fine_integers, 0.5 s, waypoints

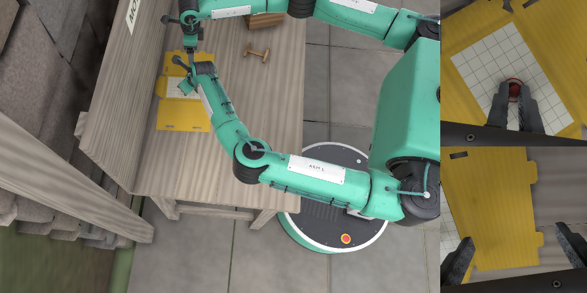R 805 -198 57, -1 3 -100, 26 -96 -3, 97. L 783 -63 22, 38 -19 -91, -45 -89 -1, 12. Base. Camera 491 543 1154, 8 -34 -94, -96 -29 2
80469,-19850,5715,-30836,-4094,54,9735,78295,-6263,2201,28954,-6975,6461,1190,0,0,0

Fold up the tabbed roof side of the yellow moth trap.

80476,-19844,5707,-30843,-4095,57,9735,78278,-6265,2780,28959,-6977,6461,2989,1,10,3
